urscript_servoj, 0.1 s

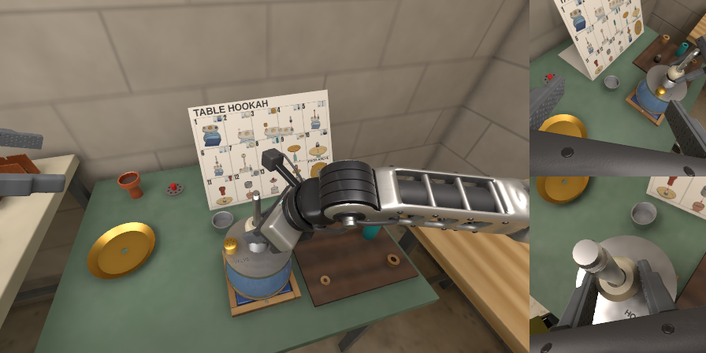R joints 66 36 -83 126 -128 62 32, 380 13 191, 31 53 -79, 86 -51 0, 43. L joints 8 46 37 133 -86 97 -12, 361 290 366, 58 -58 -57, -71 -71 0, 110. Torso joints 410. Base. Head 0 43. Camera 123 0 559, 73 0 -68, 0 -100 0
servoj([1.1603, 0.6356, -1.4439, 2.1917, -2.2404, 1.0803, 0.5523]) # right
rq_move(155) # right
servoj([0.1363, 0.7966, 0.6538, 2.3146, -1.5073, 1.6920, -0.2181]) # left
rq_move(0) # left
set_torso([0.410])
set_base([0.000, 0.000, 0.0000])
set_head([-0.0013, 0.7521])

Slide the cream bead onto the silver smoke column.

servoj([1.1531, 0.6364, -1.4473, 2.1876, -2.2482, 1.0744, 0.5500]) # right
rq_move(178) # right
set_head([-0.0032, 0.7513])
